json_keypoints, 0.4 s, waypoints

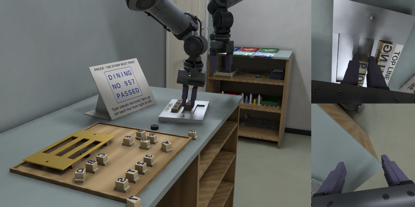R 250 -309 113, 0 0 -100, -59 -81 0, 74. L 275 37 43, 10 2 -99, 98 19 10, 20. Base. Camera -116 1145 382, 41 -87 -28, -91 -42 -1
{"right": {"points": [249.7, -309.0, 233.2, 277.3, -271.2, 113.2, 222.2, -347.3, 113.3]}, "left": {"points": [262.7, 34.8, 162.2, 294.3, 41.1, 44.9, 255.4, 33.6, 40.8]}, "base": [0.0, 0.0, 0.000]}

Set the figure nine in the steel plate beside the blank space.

{"right": {"points": [249.2, -309.2, 233.1, 276.7, -271.3, 113.0, 221.6, -347.5, 113.2]}, "left": {"points": [277.4, 37.2, 156.3, 292.2, 39.9, 36.3, 262.8, 34.2, 36.3]}, "base": [-0.1, 0.1, 0.000]}
